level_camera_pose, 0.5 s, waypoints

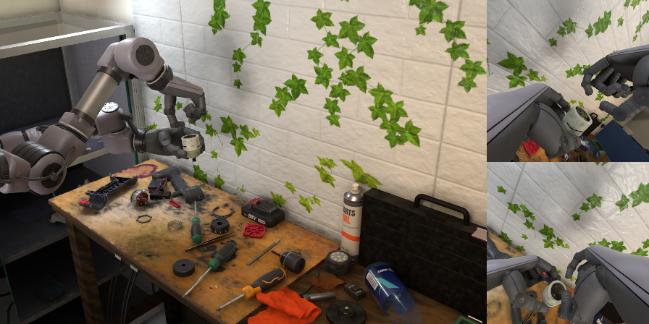R -145 455 1176, 11 99 -7, 76 -4 64, 10, tips 15 29 108, 22 64 110, 5 43 74, -11 40 66, -27 38 59. L -142 517 1177, 63 13 -77, -78 8 -62, 32, tips 16 -21 124, 23 -72 125, 5 -65 125, -12 -43 56, -28 -40 51. Base. Camera 1462, -1 43 90, 100 3 0
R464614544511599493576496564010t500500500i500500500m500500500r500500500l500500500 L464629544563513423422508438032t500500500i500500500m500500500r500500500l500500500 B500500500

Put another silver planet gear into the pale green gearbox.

R463613544511599492578496562010 L464629544563513423422508438018t506457482i499521494m500519492
